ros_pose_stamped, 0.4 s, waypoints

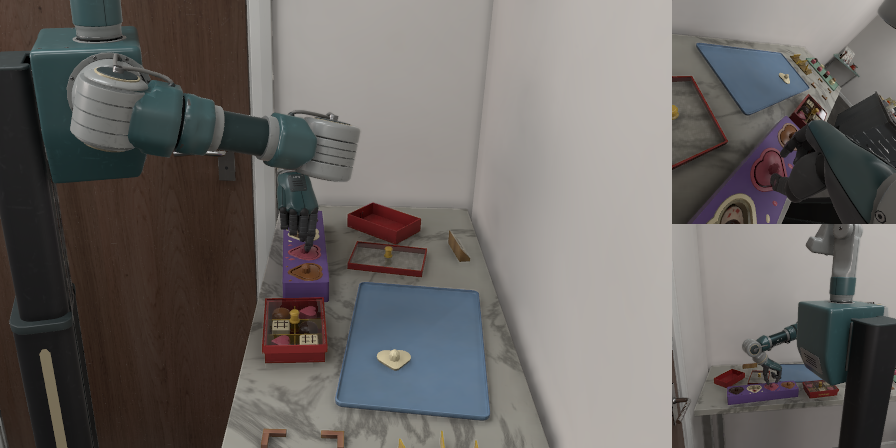R 402 72 73, -1 -1 -100, -1 -100 1, 15, tips 15 26 124, 15 68 126, 7 44 69, -10 40 65, -21 39 59. Base. Camera 97 -1210 716, 25 87 -42, 96 -27 1
pose: {position: {x: 0.4016, y: 0.0717, z: 0.0726}, orientation: {x: 1.000, y: -0.006, z: -0.003, w: 0.005}}
gripper: {position: 0.0153}
thumb: {thumb_x: 0.0150, thumb_y: 0.0255, thumb_z: 0.1243}
index: {index_x: 0.0150, index_y: 0.0681, index_z: 0.1255}
middle: {middle_x: 0.0068, middle_y: 0.0436, middle_z: 0.0692}
ring: {ring_x: -0.0098, ring_y: 0.0402, ring_z: 0.0646}
little: {little_x: -0.0210, little_y: 0.0389, little_z: 0.0587}
base: {forward: 0.0000, left: 0.0000, turn_left: 0.000}

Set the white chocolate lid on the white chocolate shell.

pose: {position: {x: 0.4305, y: -0.0777, z: 0.0934}, orientation: {x: 1.000, y: -0.002, z: -0.001, w: 0.004}}
gripper: {position: 0.0168}
thumb: {thumb_x: 0.0150, thumb_y: 0.0242, thumb_z: 0.1243}
index: {index_x: 0.0149, index_y: 0.0682, index_z: 0.1255}
middle: {middle_x: 0.0063, middle_y: 0.0433, middle_z: 0.0742}
ring: {ring_x: -0.0097, ring_y: 0.0401, ring_z: 0.0657}
little: {little_x: -0.0206, little_y: 0.0388, little_z: 0.0588}
base: {forward: 0.0000, left: -0.0001, turn_left: 0.000}
